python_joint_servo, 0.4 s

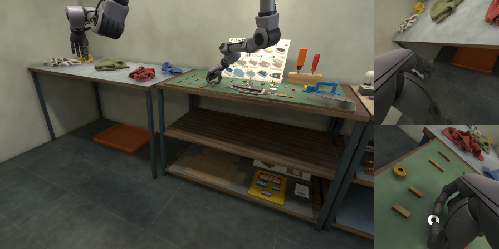R joints -6 13 86 44 -53 -51, 404 -284 795, 1 4 -100, 79 61 3, 5, tips 15 30 109, 22 57 110, 5 44 64, -12 42 57, -28 40 52. L joints 21 21 80 23 -65 -4, 592 425 985, 0 0 -100, -100 0 0, 96, tips 15 12 123, 26 -105 124, 5 -106 125, -16 -106 122, -40 -102 103. Torso joints 611. Base. Camera -694 491 1141, 80 -43 -43, -47 -88 1
right.servo_j([-0.106, 0.230, 1.510, 0.763, -0.925, -0.888])
right.gripper.move(0.005)
right.move_thumb(0.015, 0.030, 0.109)
right.move_index(0.022, 0.057, 0.110)
right.move_middle(0.005, 0.044, 0.064)
right.move_ring(-0.012, 0.042, 0.057)
right.move_little(-0.028, 0.040, 0.052)
left.servo_j([0.370, 0.370, 1.399, 0.393, -1.136, -0.068])
left.gripper.move(0.096)
left.move_thumb(0.015, 0.012, 0.123)
left.move_index(0.026, -0.105, 0.124)
left.move_middle(0.005, -0.106, 0.125)
left.move_ring(-0.016, -0.106, 0.122)
left.move_little(-0.040, -0.102, 0.103)
torso.move(0.611)
base.move(0.000, 0.000, 0.000)

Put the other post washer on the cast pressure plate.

right.servo_j([-0.100, 0.227, 1.490, 0.767, -0.915, -0.901])
right.gripper.move(0.002)
right.move_thumb(0.016, 0.031, 0.108)
right.move_index(0.022, 0.056, 0.109)
right.move_middle(0.005, 0.045, 0.064)
right.move_ring(-0.011, 0.041, 0.058)
right.move_little(-0.027, 0.039, 0.053)
